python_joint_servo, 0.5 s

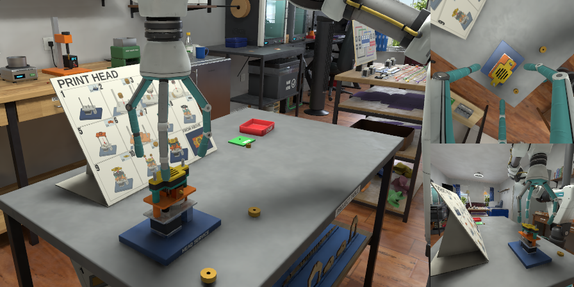R joints 122 -8 -100 73 -61 85 61, 440 235 160, 0 0 -100, -96 -27 0, 116, tips 0 -64 200, 56 32 200, -55 32 200. Torso joints 278. Base. Camera -46 624 415, 65 -68 -34, -72 -69 0
arm.servo_j([2.122, -0.133, -1.753, 1.268, -1.069, 1.490, 1.066])
arm.gripper.move(0.116)
arm.move_thumb(0.000, -0.064, 0.200)
arm.move_index(0.056, 0.032, 0.200)
arm.move_middle(-0.055, 0.032, 0.200)
torso.move(0.278)
base.move(0.000, 0.000, 0.000)

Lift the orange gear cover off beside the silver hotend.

arm.servo_j([2.127, -0.133, -1.776, 1.249, -1.061, 1.486, 1.180])
arm.move_thumb(0.000, -0.065, 0.200)
arm.move_middle(-0.056, 0.033, 0.200)
